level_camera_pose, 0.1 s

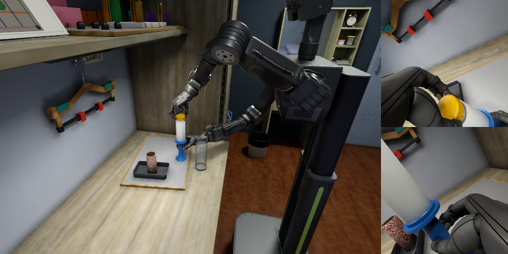R -43 558 882, -60 26 -76, -78 0 62, 18, tips 12 22 105, 20 52 106, 7 52 105, -9 36 47, -18 35 43. L -48 387 876, 1 100 0, 96 0 27, 34, tips 13 -11 105, 20 -57 106, 6 -58 105, -8 -36 47, -18 -35 43. Base. Camera 634, 0 45 89, 100 -1 0
R489639470440526424422500562018t500500500i500500500m500500500r500500500l500500500 L488597469501600500596500527034t500500500i500500500m500500500r500500500l500500500 B500500500

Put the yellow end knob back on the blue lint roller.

R489640470440526424422500562003t496528490i497484494m498487494 L488597469501600500596500472019t500485498i498509497m500504499r500501500l500501501
